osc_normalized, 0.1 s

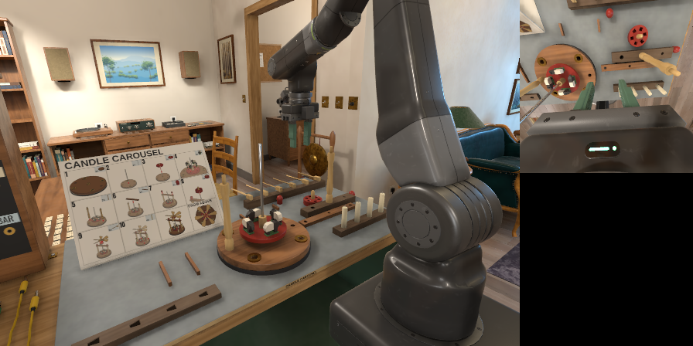R 537 -109 1140, 0 1 -100, 1 -100 -1, 44. Base. Camera -129 443 1319, 82 -49 -31, -53 -85 -4

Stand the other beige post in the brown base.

[0.003, -0.154, 0.006, 0.000, 0.000, 0.000, 0.21, 0.000, 0.000, 0.000]
